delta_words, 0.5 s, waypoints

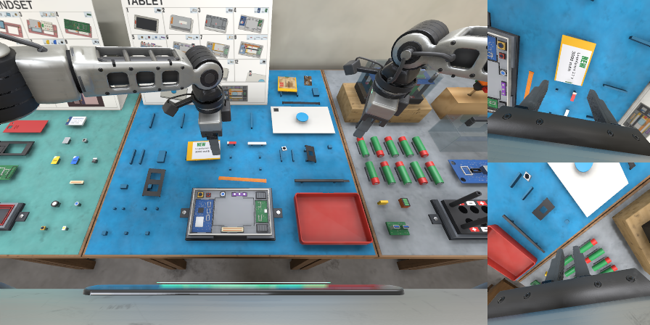R 289 408 352, 0 100 0, 46 0 89, 18. L -75 455 361, 1 100 0, -7 0 100, 75. Base. Head 0 58. Camera 519, 0 85 53, 100 0 0

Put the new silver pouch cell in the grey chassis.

R right 0 L right 1 down 42 away 1 tipaway 0 B500500500 E500499
